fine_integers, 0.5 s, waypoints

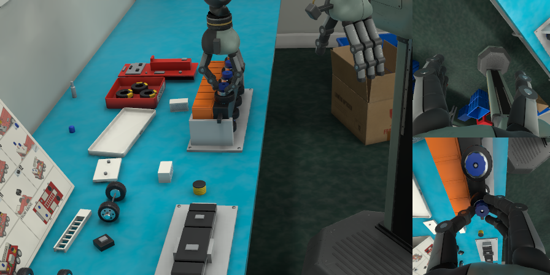R 496 -115 157, 1 0 -100, -77 64 0, 22, tips 0 -19 145, 23 13 145, 0 21 147, -23 14 145. L 421 243 318, 0 0 -100, 0 -100 0, 126, tips 0 76 145, 23 -74 147, 0 -74 147, -23 -74 147. Base. Camera 1194 1143 808, -40 -78 -49, -87 49 -7
49607,-11550,15732,-13260,28410,-7,2227,0,-1892,14502,2303,1331,14527,0,2105,14749,-2303,1377,14544,42084,24308,31816,31411,13,-22,12610,0,7573,14487,2303,-7406,14654,0,-7407,14654,-2303,-7407,14654,0,0,0

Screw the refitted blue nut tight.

49396,-11609,15595,3588,31150,42,713,0,-1335,14298,2303,1452,14551,0,1222,14536,-2303,1401,14555,42045,24315,31802,31413,12,-29,12610,0,7573,14487,2303,-7406,14654,0,-7406,14654,-2303,-7407,14654,-12,4,-1
